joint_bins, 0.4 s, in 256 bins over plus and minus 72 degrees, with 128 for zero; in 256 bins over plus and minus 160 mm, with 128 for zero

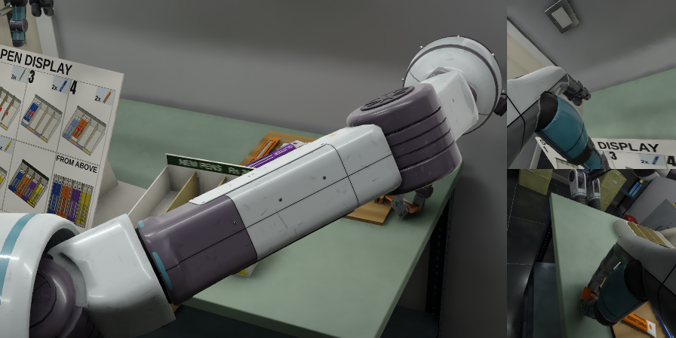R joints -25 119 38 58 141 -106 -139, 660 -661 24, -2 1 -100, -60 80 2, 6, tips 22 40 153, 23 78 154, 9 55 79. L joints 143 28 -73 96 72 -98 64, 783 6 321, 0 0 -100, -100 0 0, 119, tips 22 14 152, 30 -130 154, 6 -130 154. Torso joints 269. Base. Camera -589 -543 852, 85 10 -52, 9 -99 -5

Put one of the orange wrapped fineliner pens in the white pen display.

133 128 129 127 128 123 131 0 128 128 128 128 128 128 128 128 128 128 128 128 128 128 128 128 255 128 128 128 128 128 128 128 128 128 128 128 128 128
